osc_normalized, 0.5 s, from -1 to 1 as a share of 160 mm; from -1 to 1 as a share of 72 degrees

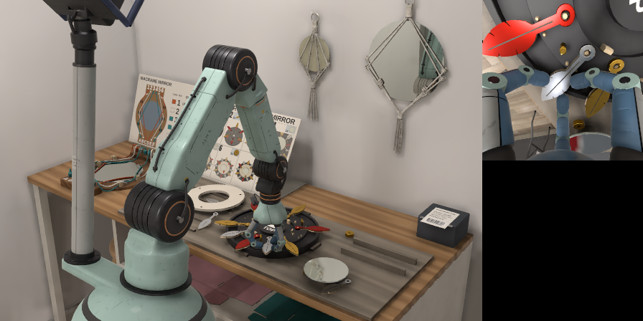R 379 -4 40, -2 -2 -100, 63 -78 0, 29, tips 0 -27 133, 17 9 132, -18 11 131. Base. Camera -857 -932 950, 71 59 -38, 64 -77 -2

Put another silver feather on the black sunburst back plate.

[0.000, 0.000, 0.000, 0.000, 0.000, 0.000, 0.55, 0.000, -0.066, 0.029, 0.022, 0.039, 0.012, -0.020, 0.047, 0.014, 0.000, 0.000, 0.000]
